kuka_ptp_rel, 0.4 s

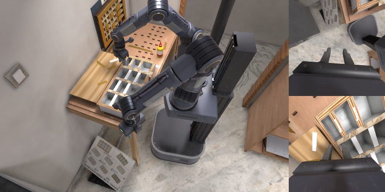R joints -49 58 -52 96 31 49 118, 481 -100 945, -1 0 -100, -78 62 1, 31. L joints 77 -3 39 116 -17 55 -65, 279 425 1051, 0 -1 -100, -58 -81 1, 40. Torso joints 583. Base. Camera 151 770 1879, 12 -55 -83, -98 -19 -2

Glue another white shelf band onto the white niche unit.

R: PTP_REL {A1 9.15, A2 3.93, A3 -2.96, A4 -11.73, A5 1.90, A6 6.39, A7 7.46}
L: PTP_REL {A1 0.04, A2 -0.04, A3 -0.06, A4 0.02, A5 0.07, A6 -0.03, A7 -0.14}
